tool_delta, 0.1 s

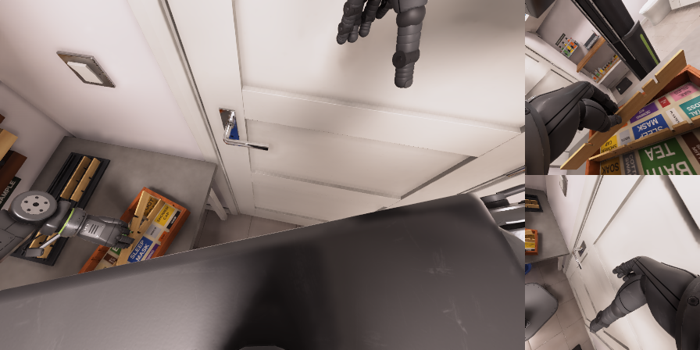R 109 159 206, 7 97 -24, -28 25 93, 81, tips 13 -10 103, 18 89 104, 3 90 105, -11 90 102, -24 88 86. L -361 621 84, 13 99 0, -96 13 26, 0, tips 14 -35 104, 19 -46 105, 5 -44 105, -9 -36 47, -18 -35 43. Base. Head -12 66. Camera 729, 0 91 41, 100 0 0

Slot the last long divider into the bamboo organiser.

R500500500 L503480511501503522500t502471484i497517491m499513492r500501500l500500500 B500500500 E500500
